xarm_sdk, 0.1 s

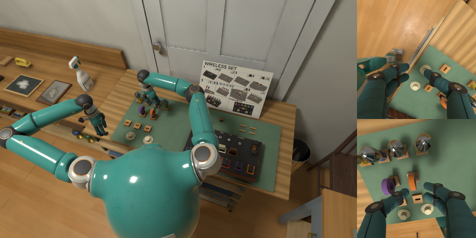R 531 11 153, -1 -1 -100, -55 -83 1, 29, tips 0 -24 145, 12 22 147, -12 22 147. L 346 264 215, 0 0 -100, 100 7 0, 29, tips 0 23 145, 12 -22 147, -12 -23 147. Base. Camera -267 -164 1118, 57 2 -82, -8 -99 -8
right.set_servo_cartesian([530.6, 11.0, 152.8, 179.5, 0.2, -33.4])
right.set_gripper_position(194)
right.move_thumb(0.0, -23.6, 145.2)
right.move_index(11.5, 22.3, 147.0)
right.move_middle(-11.5, 22.2, 146.6)
left.set_servo_cartesian([346.1, 264.0, 215.1, -179.7, 0.1, 94.2])
left.set_gripper_position(193)
left.move_thumb(0.0, 23.4, 145.4)
left.move_index(11.5, -22.2, 146.6)
left.move_middle(-11.5, -22.5, 146.7)
base.move(0.0, 0.0, 0.0)

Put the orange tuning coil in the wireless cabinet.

right.set_servo_cartesian([535.2, 22.1, 128.7, 179.9, 0.0, -27.0])
right.set_gripper_position(192)
right.move_index(11.5, 21.9, 146.4)
right.move_middle(-11.5, 22.0, 147.0)
left.set_servo_cartesian([346.0, 263.4, 215.2, -179.7, 0.1, 94.2])
left.set_gripper_position(194)
left.move_thumb(0.0, 23.3, 145.5)
left.move_index(11.5, -22.5, 146.6)
left.move_middle(-11.5, -22.3, 146.7)
